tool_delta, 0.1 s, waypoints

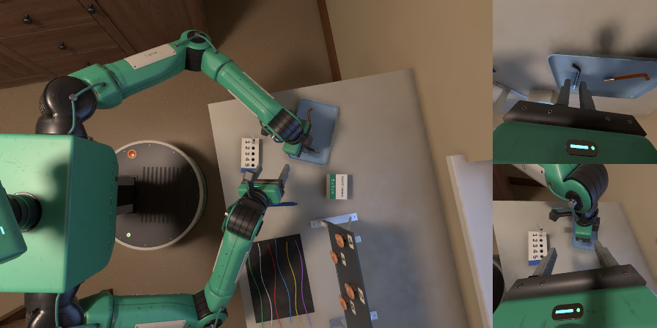R 82 867 41, 39 66 64, 87 -49 -2, 76. L 211 1019 125, 46 87 -19, 37 0 93, 18. Camera 1060, 1 100 6, 100 -1 0

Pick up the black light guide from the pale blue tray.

R500499500499500500500 L502502503500500499500
